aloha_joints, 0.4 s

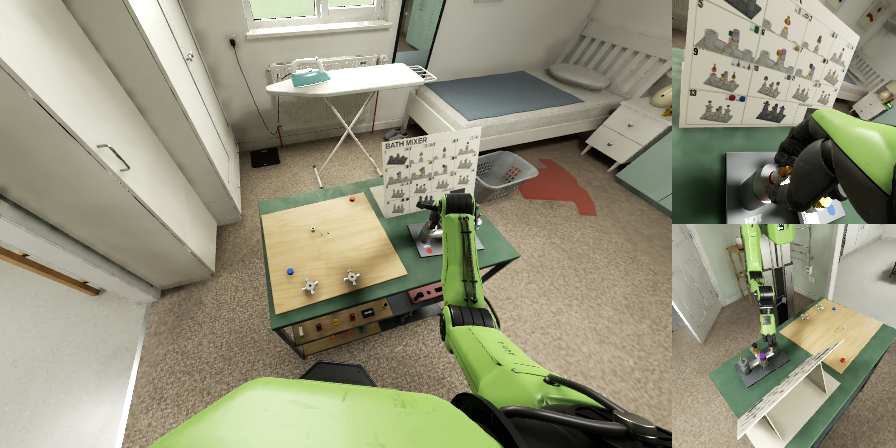R joints 27 13 81 -73 20, 627 -289 115, 0 0 -100, 93 -38 0, 26, tips 15 27 124, 24 67 126, 7 67 125, -10 41 64. Torso joints 786. Base. Camera 124 6 734, 60 5 -80, 9 -100 0
[0.475, 0.230, 1.411, -1.282, 0.346, 0.27, 0.015, 0.027, 0.124, 0.024, 0.067, 0.126, 0.007, 0.067, 0.125, -0.010, 0.041, 0.064, 0.786, 0.000, 0.000, 0.000]

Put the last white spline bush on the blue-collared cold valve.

[0.507, 0.237, 1.493, -1.399, 0.353, 0.27, 0.015, 0.027, 0.124, 0.024, 0.067, 0.126, 0.007, 0.067, 0.125, -0.010, 0.040, 0.066, 0.786, 0.000, 0.000, 0.000]
